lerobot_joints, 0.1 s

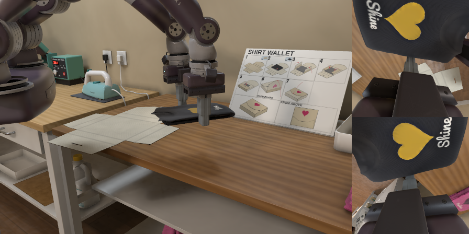R joints 4 42 15 82 1 41 -95, 520 -220 144, -1 1 -100, 100 0 -1, 0. L joints -28 51 11 69 1 48 -63, 515 -55 146, 2 -3 -100, -100 0 -2, 0. Torso joints 754. Base. Camera 235 -951 397, 26 92 -29, 96 -29 -4
{"right_j1.pos": 4.1, "right_j2.pos": 41.9, "right_j3.pos": 15.4, "right_j4.pos": 82.1, "right_j5.pos": 1.1, "right_j6.pos": 41.0, "right_j7.pos": -94.7, "right_grip.pos": 0, "left_j1.pos": -27.9, "left_j2.pos": 51.1, "left_j3.pos": 10.8, "left_j4.pos": 68.9, "left_j5.pos": 1.2, "left_j6.pos": 47.5, "left_j7.pos": -62.8, "left_grip.pos": 0, "t1.pos": 753.9, "forward.pos": 0.0, "left.pos": 0.0, "turn_left.pos": 0.0}

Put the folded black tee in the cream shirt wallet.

{"right_j1.pos": 1.9, "right_j2.pos": 39.9, "right_j3.pos": 16.9, "right_j4.pos": 85.1, "right_j5.pos": 1.1, "right_j6.pos": 38.5, "right_j7.pos": -90.6, "right_grip.pos": 0, "left_j1.pos": -26.3, "left_j2.pos": 48.7, "left_j3.pos": 12.5, "left_j4.pos": 72.4, "left_j5.pos": 1.4, "left_j6.pos": 44.8, "left_j7.pos": -66.6, "left_grip.pos": 0, "t1.pos": 753.9, "forward.pos": 0.1, "left.pos": 0.0, "turn_left.pos": 0.0}
